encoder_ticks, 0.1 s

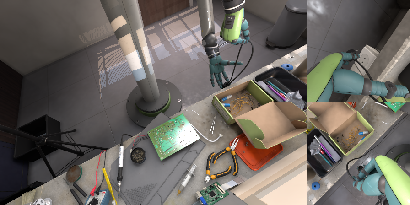R joints 62 -10 -104 64 48 -65 -172, 503 204 761, 34 65 -68, 7 -74 -67, 0, tips 16 43 124, 17 52 126, 7 45 63, -10 43 56, -22 42 51. L joints 19 22 -73 40 -118 -17 -27, 497 189 537, 82 -57 -6, -8 -22 97, 96, tips 86 14 98, 33 -115 120, -1 -146 110, -11 -119 117, -46 -109 96. Camera 651 -344 1150, -48 25 -84, 68 71 -18
2749,1936,868,2774,2597,1309,87,0,16,43,124,17,52,126,7,45,63,-10,43,56,-22,42,51,2264,2299,1216,2500,705,1852,1742,96,86,14,98,33,-115,120,-1,-146,110,-11,-119,117,-46,-109,96

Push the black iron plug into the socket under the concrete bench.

2749,1937,868,2775,2597,1308,87,0,19,73,109,23,20,108,7,45,63,-11,42,56,-22,42,51,2264,2299,1215,2499,705,1852,1744,96,87,14,98,29,-126,113,-3,-157,97,-13,-120,116,-46,-110,96
